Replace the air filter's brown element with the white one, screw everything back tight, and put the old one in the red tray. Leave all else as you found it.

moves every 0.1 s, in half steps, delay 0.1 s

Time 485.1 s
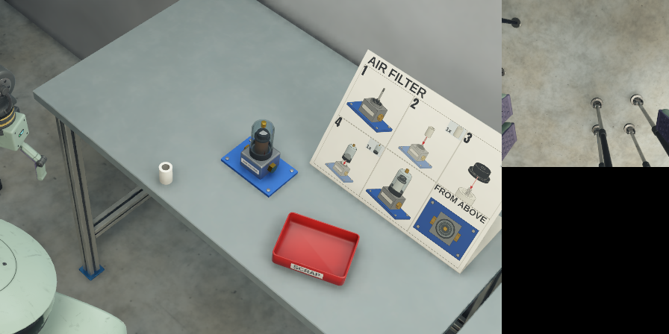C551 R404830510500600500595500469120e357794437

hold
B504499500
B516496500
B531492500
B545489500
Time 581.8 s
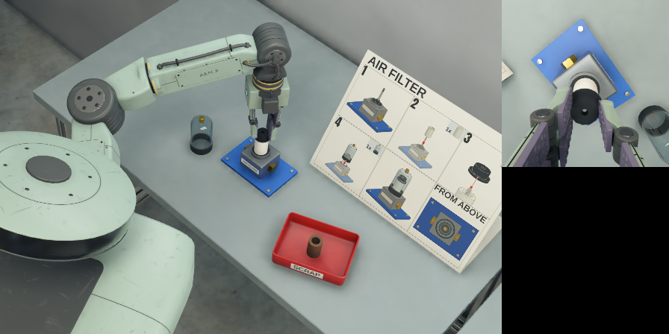C551 R530843554500600500400500493024e446804528

R500500500500588500500e504512505
R500500500500556500500
R500500500500522500500
hold
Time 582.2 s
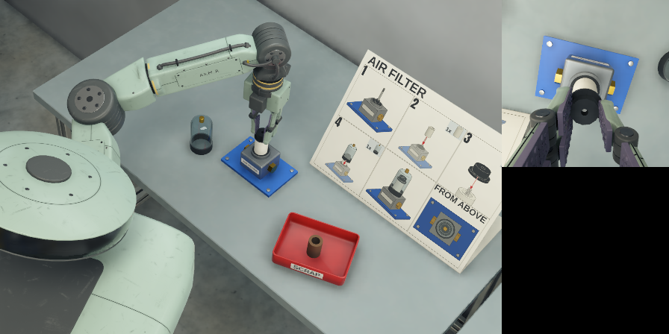C551 R530843554500600500414500552024e446805528

hold
R500500500500500500510
hold
hold
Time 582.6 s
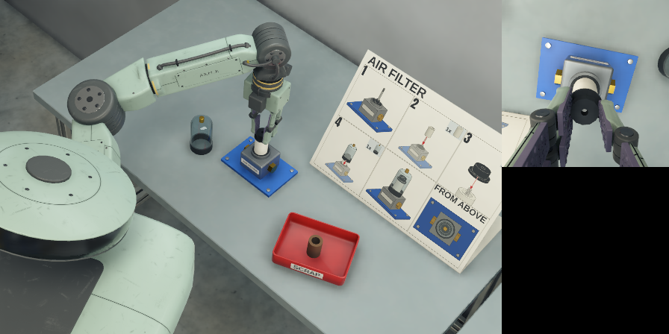C551 R530843554500600500415500553028e446805529

hold
R500500500500494500500
R500500500500470500500
R500500500500442500500e500490497
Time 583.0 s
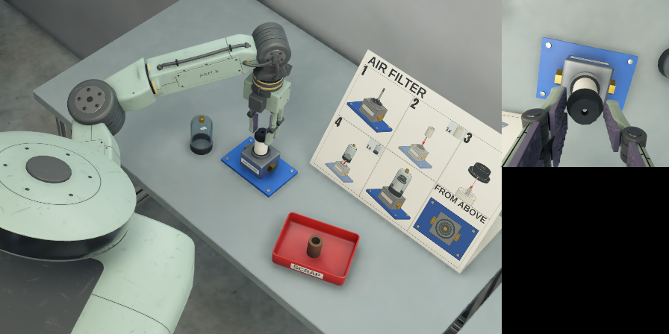C551 R530843554500600500415500552034e446805529

R499500498500418500500
R499500498500398500500e497476492
R500498500500394500500
R500498500500392500500e498474491
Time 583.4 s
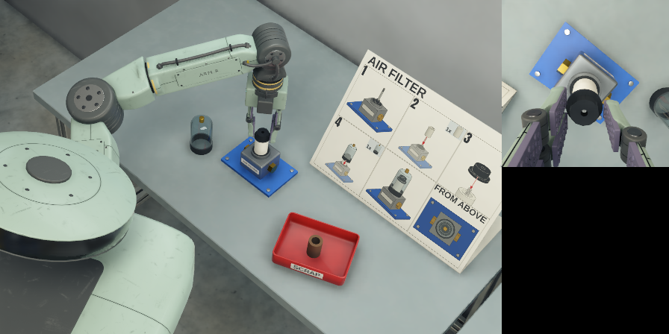C551 R530843554500600500400500499034e446802528

R502500499500388500500
R502500499500392500500e498476491
R502500499500390500500
R500500500500392500500e499472488
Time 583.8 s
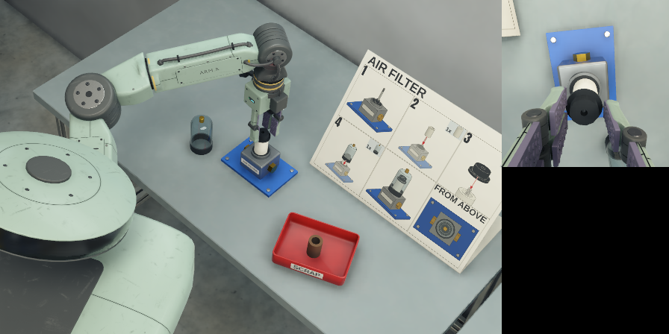C551 R530843554500600500431500427034e445797526

R500500500500390500500e498488494
R500498500500390500500
R500500500499390498500
R501500502500390500500e498506501
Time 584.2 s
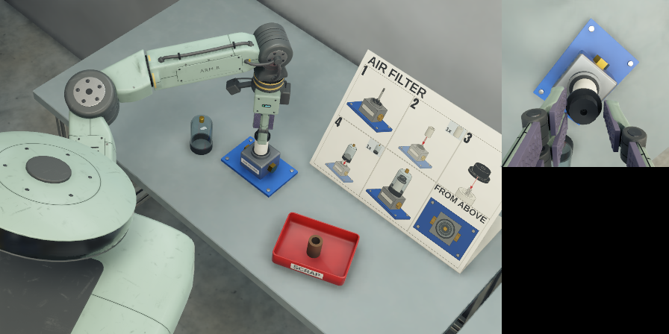C551 R530843553500600500504500400034e445794525

R500500500500390500500
R501500502500390500500
R500500500500390500500e500506503
R500500500500388500500
